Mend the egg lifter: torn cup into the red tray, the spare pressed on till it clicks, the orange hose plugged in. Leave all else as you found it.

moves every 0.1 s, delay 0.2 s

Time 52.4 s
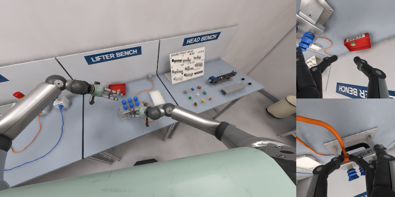C553 R487665344461578549409476467008t500488643i523578645m500514644r477578645e592617288 L424635371526579556409500542041t500530645i523397629m500471647r477397629e372585265

R500500497
hold
hold
R500500497500500499500t500526485m500462476
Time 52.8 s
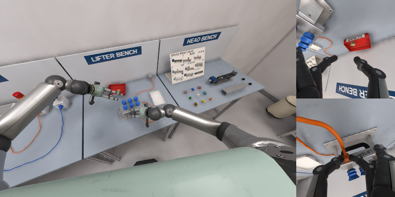C553 R487665343461578550409476467008t500488643i523578645m500514645r477578645e594616287 L424635371526579556409500542041t500530645i523397629m500471647r477397629e372585264

R500500497501500498500t500509496m500485494
R500500497501500497500t500499500m500499500
R500500497501500497500m500501500
R500500497501500497500t500500499
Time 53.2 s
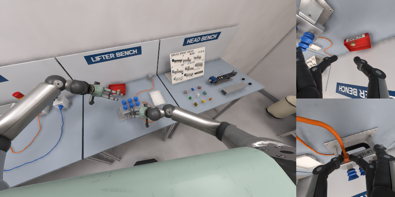C553 R487664343463578550408478467010t500487644i523578645m500515645r477578645e593616287 L424635371526579556409500542041t500530645i523397629m500471647r477397629e372585264

R501499497t500500499
R503493494500500498500t500499500m500502500
R506486489501499499500t500492500i500508496m500507500r500508496
R511482484502495499500t500487501i500514492m500512501r500516491
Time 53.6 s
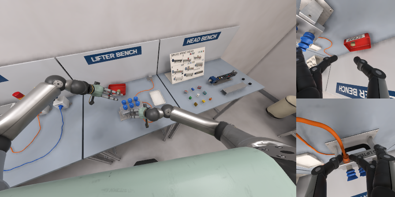C553 R487664343466579551408481466014t500485644i523578645m500516645r477578645e592617288 L424635371526579556409500542041t500530645i523397629m500471647r477397629e372585264

R518482482503491498500t500485501i500518488m500514501r500517490
R520482482504488498500t500485501i500513491m500514501r500515490
R520485484504488497500t500486500i500511492m500513500r500510492
R519486485504488497500m500508500r500507494
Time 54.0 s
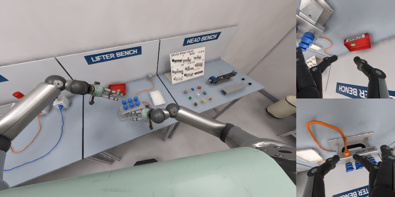C553 R493657336463578550411485457038t500473645i523593637m500528646r477593637e597616285 L424635371526579556409500542041t500530645i523397629m500471647r477397629e372585264

R517487486504488498500t500493500i500505496m500504500
R513490489503491498500r500503498
R510493492503494498500
R505496496501497499500i500501499
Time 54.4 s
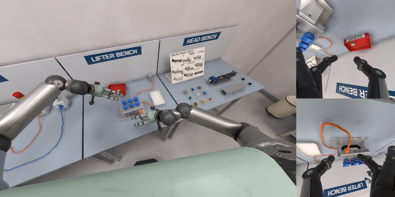C553 R500651330457577548420491441059t500462645i523601630m500538646r477601630e608609283 L424635371526579556409500542041t500530645i523397629m500471647r477397629e372585264

R502499498500499500500
hold
R500500499
hold
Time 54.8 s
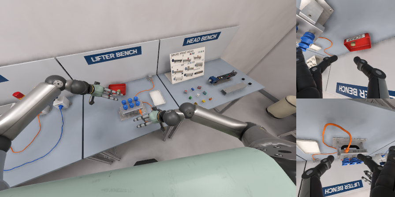C553 R502650329456576547422493438060t500461645i523602629m500538646r477603629e611607283 L424635371526579556409500542041t500530645i523397629m500471647r477397629e372585264

hold
R501499499
R501499500
hold
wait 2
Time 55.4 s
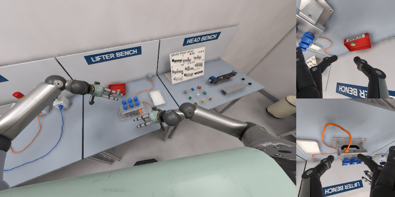C553 R502650329456576547422493438060t500460645i523603629m500538646r477603629e611607283 L424635371526579556409500542041t500530645i523397629m500471647r477397629e372585264

hold
hold
hold
hold
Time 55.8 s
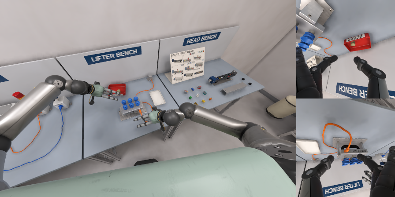C553 R502650329456576547422493438060t500460645i523603629m500538646r477603629e611607283 L424635371526579556409500542041t500530645i523397629m500471647r477397629e372585264

hold
hold
hold
hold
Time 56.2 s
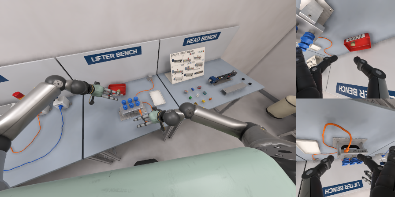C553 R502650329456576547422493438060t500460645i523603629m500538646r477603629e611607283 L424635371526579556409500542041t500530645i523397629m500471647r477397629e372585264

done
